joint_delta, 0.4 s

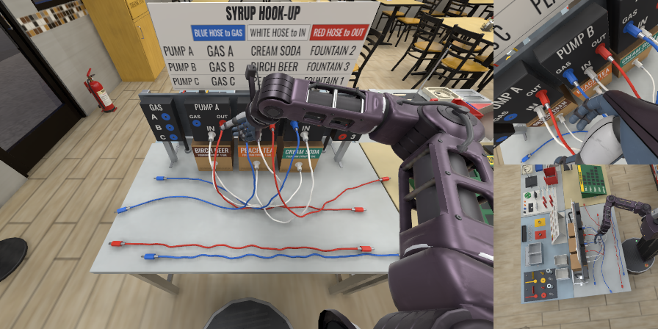R joints 92 42 -85 111 69 -68 156, 546 -35 337, 30 81 -51, 46 -59 -67, 43, tips 13 12 105, 20 67 106, 5 67 105, -8 34 55, -18 33 50. Torso joints 725. Base. Head -9 49. Camera 129 -17 663, 65 -10 -75, -15 -99 0

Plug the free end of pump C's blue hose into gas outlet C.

R499503500501501501498501t500500500i500500500m500500500r500500499l500500500 B518615502 E500500
